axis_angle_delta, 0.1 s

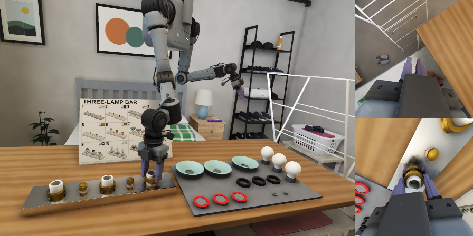R 244 -570 55, 0 0 -100, -100 10 0, 50. L 438 301 271, 48 13 -87, -4 -98 -17, 14. Base. Camera 558 -1138 446, -37 90 -26, 92 40 8

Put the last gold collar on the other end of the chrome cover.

right position: 0.0 0.0 -0.5; gripper: 4.6
left position: 0.0 0.0 0.0
base: 0.0 0.0 0.0
